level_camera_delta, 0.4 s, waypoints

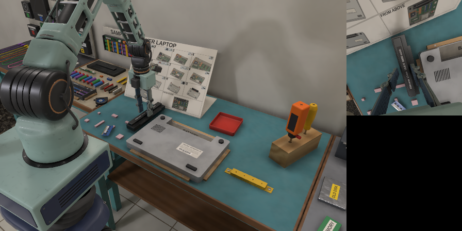R -133 659 1013, 0 100 1, 81 0 -59, 42. Base. Camera 709, -1 56 83, 100 2 0

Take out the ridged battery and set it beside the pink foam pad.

R501493499500500500503 B500500500
